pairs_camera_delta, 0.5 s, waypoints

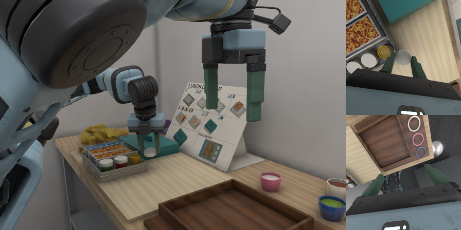R 96 -13 472, 3 98 20, 39 17 -91, 110. L -75 112 925, 7 91 41, 99 -1 -15, 42. Base. Camera 380, -3 -98 -20

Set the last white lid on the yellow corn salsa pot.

R: position x=+0 y=+0 z=+0 | L: position x=-53 y=-3 z=+3 rotation rx=+2.9 ry=-1.2 rz=-0.2 grip=-3 | base forward=+0 left=+0 turn_left=+0.0
